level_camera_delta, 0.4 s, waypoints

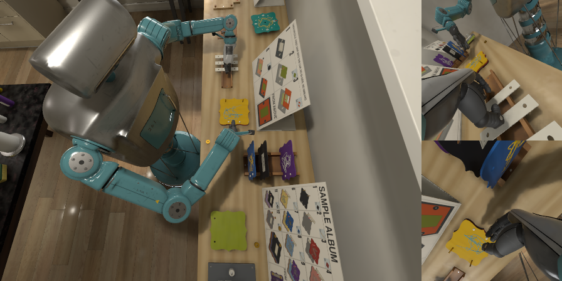R 51 806 342, 12 41 90, -5 91 -41, 14, tips 15 32 125, 22 61 125, 4 61 126. L 34 872 712, 0 100 0, 1 0 100, 20, tips 17 -23 107, 17 -71 108, 6 -44 75. Base. Camera 1718, -6 95 32, 100 6 0

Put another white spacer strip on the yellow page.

R500500500500500500499t500499500i500500500m500500500 L500511500500500500491t501495500i501508500m499500499 B500500500
